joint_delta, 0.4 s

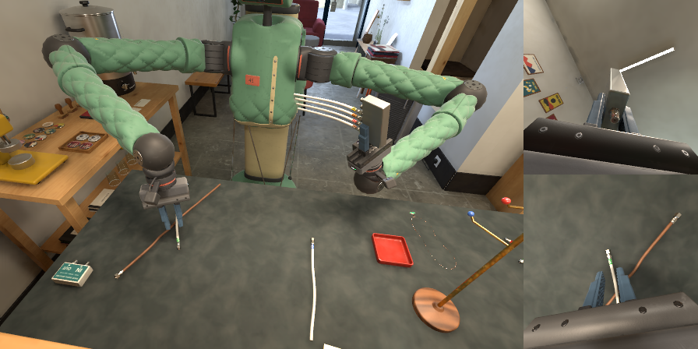R joints 105 40 -110 101 -89 65 35, 843 -145 862, 22 11 -97, 44 -90 0, 22. L joints 92 69 -109 118 79 84 91, 683 323 1120, 18 -32 93, -59 72 36, 22. Torso joints 523. Camera 1231 133 1407, -75 -8 -65, -14 99 3

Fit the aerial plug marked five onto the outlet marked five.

R494491499487503503494500 L500500500500501500500478
